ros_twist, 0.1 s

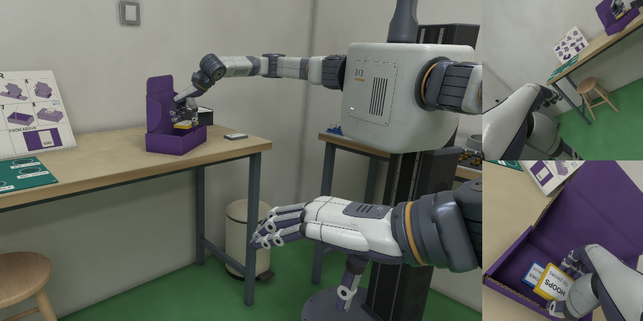R 507 -497 913, -1 0 -100, 75 -66 0, 50, tips 16 11 124, 21 76 126, 4 76 125, -13 76 121, -28 73 109. L 603 438 930, 23 -39 -89, -46 76 -45, 96, tips 15 12 123, 21 -104 125, 4 -107 126, -13 -107 122, -27 -101 104. Camera 829 751 1186, -38 -87 -31, -92 39 3

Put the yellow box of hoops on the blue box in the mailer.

right_twist: {linear: {x: 0.071, y: -0.015, z: -0.118}, angular: {x: 0.00, y: 0.00, z: 0.00}}
right_gripper: {position: 0.035}
right_thumb: {thumb_x: 0.000, thumb_y: 0.000, thumb_z: 0.000}
right_index: {index_x: 0.000, index_y: 0.000, index_z: 0.000}
right_middle: {middle_x: 0.000, middle_y: 0.000, middle_z: 0.000}
right_ring: {ring_x: 0.000, ring_y: 0.000, ring_z: 0.000}
right_little: {little_x: 0.000, little_y: 0.000, little_z: 0.000}
left_twist: {linear: {x: 0.000, y: 0.000, z: 0.000}, angular: {x: 0.00, y: 0.00, z: 0.00}}
left_gripper: {position: 0.096}
left_thumb: {thumb_x: 0.000, thumb_y: 0.000, thumb_z: 0.000}
left_index: {index_x: 0.000, index_y: 0.000, index_z: 0.000}
left_middle: {middle_x: 0.000, middle_y: 0.000, middle_z: 0.000}
left_ring: {ring_x: 0.000, ring_y: 0.000, ring_z: 0.000}
left_little: {little_x: 0.000, little_y: 0.000, little_z: 0.000}
